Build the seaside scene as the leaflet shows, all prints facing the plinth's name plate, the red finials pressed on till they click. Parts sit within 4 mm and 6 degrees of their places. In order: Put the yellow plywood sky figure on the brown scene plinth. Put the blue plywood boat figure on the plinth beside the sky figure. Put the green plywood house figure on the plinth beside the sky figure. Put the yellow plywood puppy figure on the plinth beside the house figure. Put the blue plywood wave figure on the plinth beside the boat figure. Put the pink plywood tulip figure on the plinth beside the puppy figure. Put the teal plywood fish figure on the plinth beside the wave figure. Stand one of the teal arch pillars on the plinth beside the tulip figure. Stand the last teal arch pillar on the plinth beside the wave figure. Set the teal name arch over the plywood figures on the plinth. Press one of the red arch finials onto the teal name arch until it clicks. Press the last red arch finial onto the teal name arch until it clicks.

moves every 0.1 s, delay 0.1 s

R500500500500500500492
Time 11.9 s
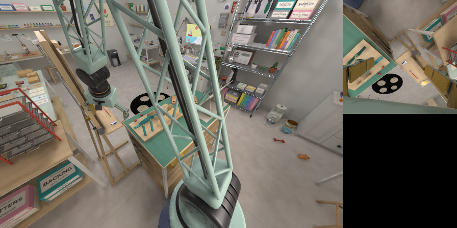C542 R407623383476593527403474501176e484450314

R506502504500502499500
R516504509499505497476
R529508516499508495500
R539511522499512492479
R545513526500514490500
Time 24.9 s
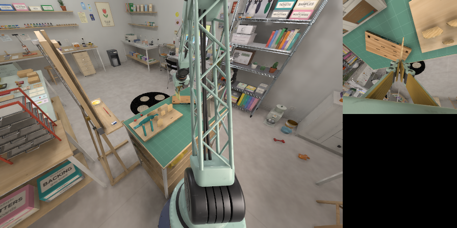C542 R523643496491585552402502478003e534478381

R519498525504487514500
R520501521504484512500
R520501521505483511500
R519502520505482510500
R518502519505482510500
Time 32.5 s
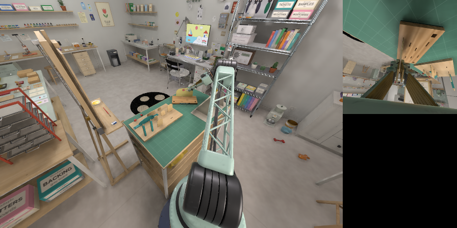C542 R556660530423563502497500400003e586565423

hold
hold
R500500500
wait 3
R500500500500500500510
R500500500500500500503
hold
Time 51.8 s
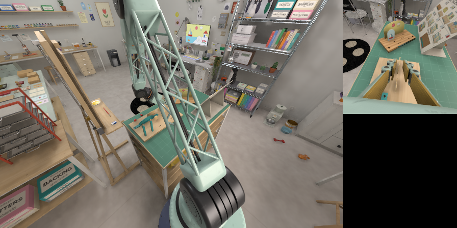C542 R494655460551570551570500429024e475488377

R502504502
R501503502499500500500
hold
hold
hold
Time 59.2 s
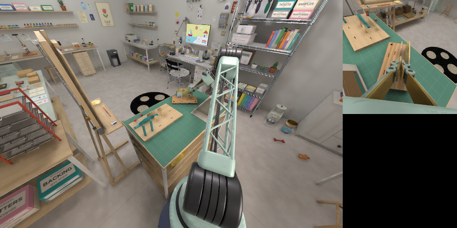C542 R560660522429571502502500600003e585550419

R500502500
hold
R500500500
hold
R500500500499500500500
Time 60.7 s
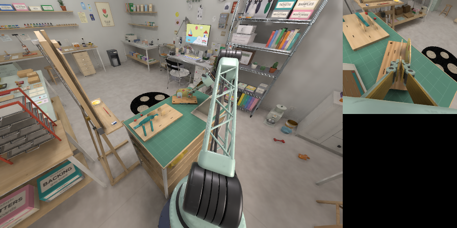C542 R560663522429571502503500600003e585551420

R500503500
hold
R500502500
R500504500
R500505500
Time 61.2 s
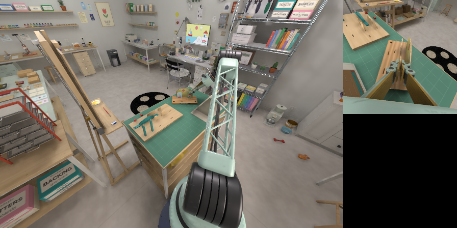C542 R560664522429571502503500600003e585552420

hold
hold
R500501500500500500510
R500501500500500500503
hold
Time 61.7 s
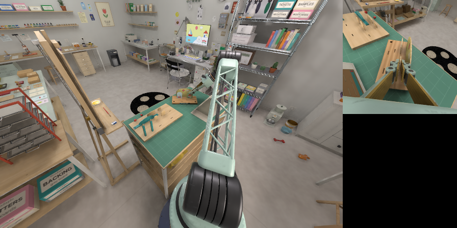C542 R560665522429571502503500600016e585553420

hold
R500499500
R501498500
R502496499
R507489499
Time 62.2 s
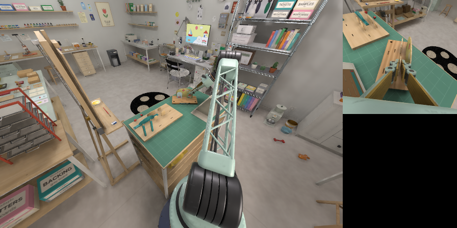C542 R561664522429571502503500600008e585552420

R511480499
R510469495500498500500
R502465489500496500503
R483477478500492500500
R466495469499488500505
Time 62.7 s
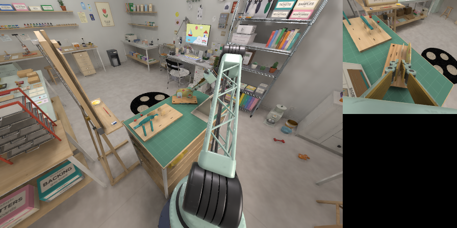C542 R563652518429571500500499600010e587545417

R455507464499486500500
R454507463499485500500
R455506462499485499500
R455507463498485499504
R455507463498485500500
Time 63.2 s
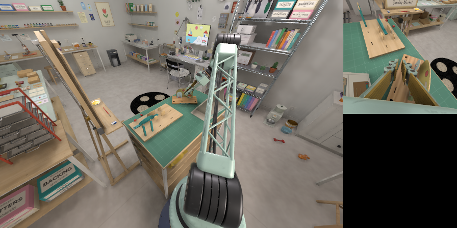C542 R539654498432571483475499597017e572531416

R456507463498485500500
R455507462499485500500
R455507463499485500505
R455507463499485500500
R455507463498485499500
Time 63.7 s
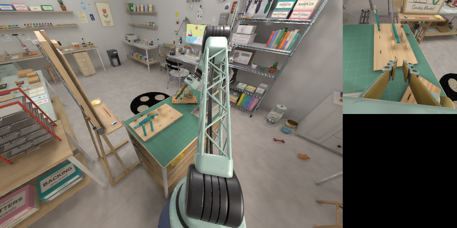C542 R519658481437571469455498589022e559525416

R456507462498485499500
R456508464499485500504
R459507466499487500500
R464507470499489500500
R474509478499492500500
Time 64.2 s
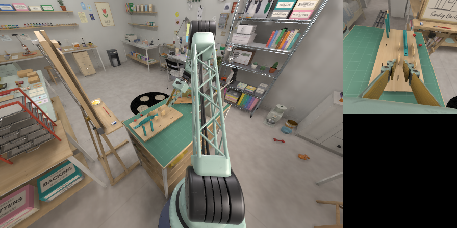C542 R495661461447571454434499575026e538520415

R483512485499495500500
R490511491
R495508495
R498504499
hold
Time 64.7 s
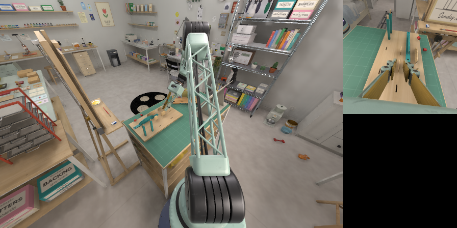C542 R490666456449571451431500572026e533521416

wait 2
R500500500
hold
R499501499
R496509496
R492517492500499500488
R491519491
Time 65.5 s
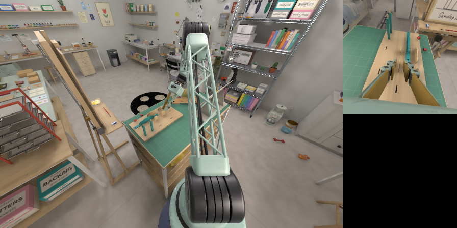C542 R489668456449571451431500572026e532523417

R492515493
R496508496
hold
hold
R501500500500500500486
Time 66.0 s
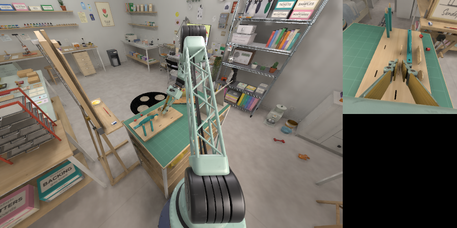C542 R486673453449571450430500572014e531525418

hold
R500500500
hold
hold
hold
R500488500
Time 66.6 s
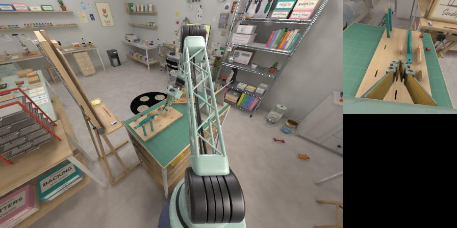C542 R486673453449570450430500571003e531525418

R501477501500502500500
R504475504501507498500
R506483507501513498500
R508492508499518497500
R508496508499519498500
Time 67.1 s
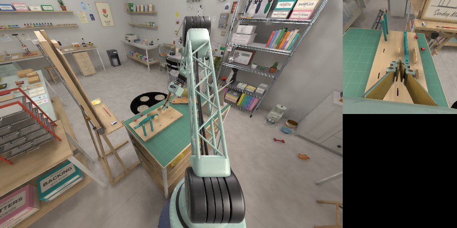C542 R488665455444572459443502582003e535515412

R505499505500512498500
R502500502
hold
R500500500
R501500500500502500500
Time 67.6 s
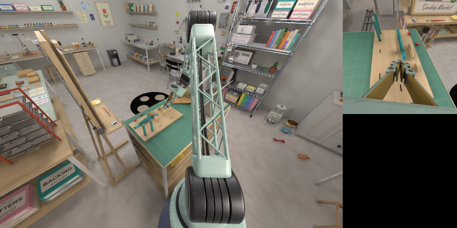C542 R490664457442573465452503588003e537512410

R503500504500508499500
R507499507499516497500
R509499509499520496500
R510500509499520496500
R509499510499520496500
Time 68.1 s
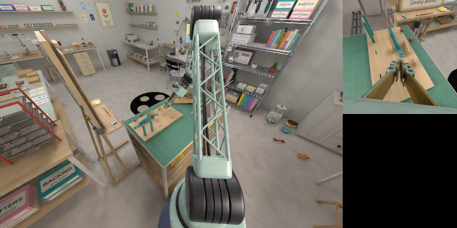C542 R492664460438575477472506596003e540508408

R509499510499520495500
R509499509499520495500
R509499509499520495500
R509500510498520495500
R509499510498520495500
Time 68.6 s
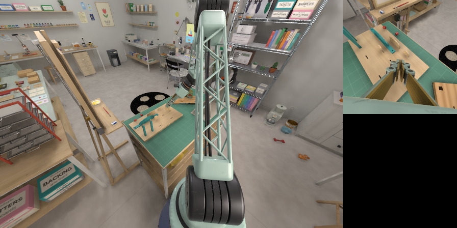C542 R497664464439579497508510599003e544500402

R510499510498520495500
R510500509499520495500
R510500510499520495500
R509500509498520495500
R510499510498520495500
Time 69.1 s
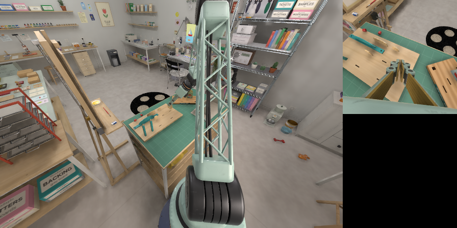C542 R503664470448584516547512588003e543493395

R510499511498520495500
R510499510499520495500
R510500510499520495500
R510500510499520495500
R510499510499520495500
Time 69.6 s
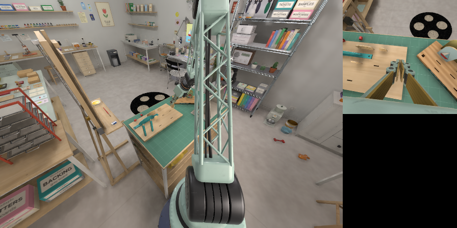C542 R507664475460587528573511568003e539489392

R510499511499520495500
R511499511500520495500
R511500513501518492500
R514500514502516489500
R515499515503511486500
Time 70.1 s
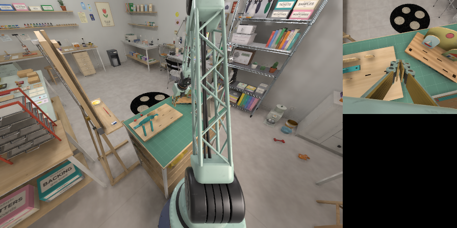C542 R513664481479590538592504540003e533486389

R514499515504506484500
R514499516504503483500
R514498517504504483500
R515499516504509485500
R514497518505513487500
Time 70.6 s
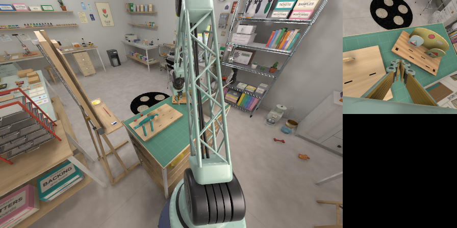C542 R522664489508589544593478528003e522487390

R512499515506517491500
R510498512505519494500
R509498512506520496500
R509500511506520497500
R510500511506520497500
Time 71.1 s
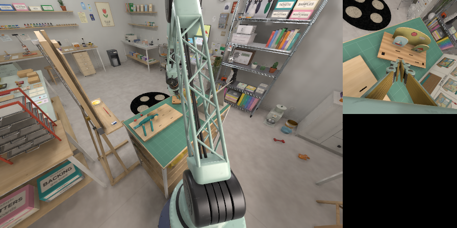C542 R528663495531584545595469493003e513493394

R509499511506520497500
R509500511506520497500
R509501511507519497500
R509500510507519498500
R509499510507519498500
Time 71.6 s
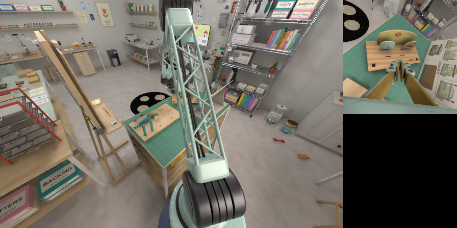C542 R533663500548578539585469458003e507500399

R509500510507519498500
R509500510507519498500
R509500510508519498500
R509500510507519498500
R509500509508519498500
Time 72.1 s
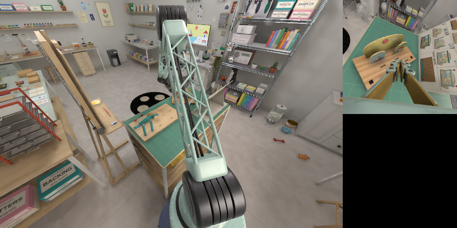C542 R538663504561574529565475428003e504510406

R509500509508519499500
R509500509508519499500
R509500509507518499500
R509500509507518499500
R509500508508518500500
